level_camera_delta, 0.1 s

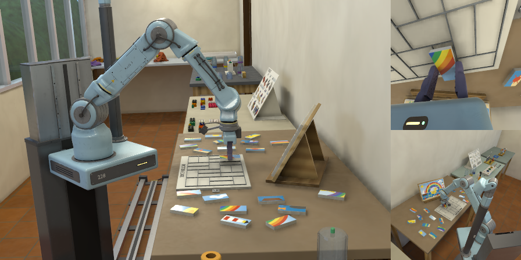R 102 488 1553, 0 100 0, 2 0 100, 34. Base. Camera 532, -1 25 97, 100 4 0

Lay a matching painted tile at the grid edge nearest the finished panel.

R500507499500499500490 B500500500
